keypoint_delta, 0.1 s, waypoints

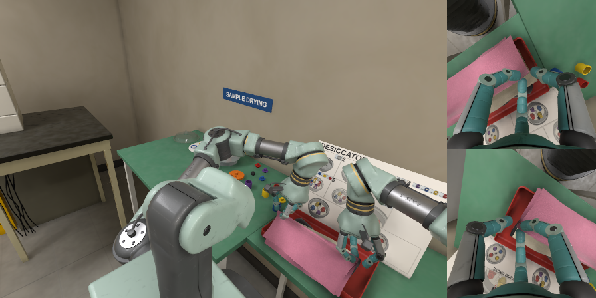R 368 508 401, 13 98 -15, -64 19 75, 13, tips 0 -26 146, 8 2 142, -8 2 142. L 218 509 567, -13 98 14, -64 -19 74, 12, tips 0 26 147, 11 -3 143, -5 -1 141. Base. Camera 616, 1 44 90, 100 -3 0

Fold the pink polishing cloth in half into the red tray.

R513502502483506519499499500t500500500i493499496m507499496 L504502512515506481499499499t500500500i494501497m506502497 B500500500
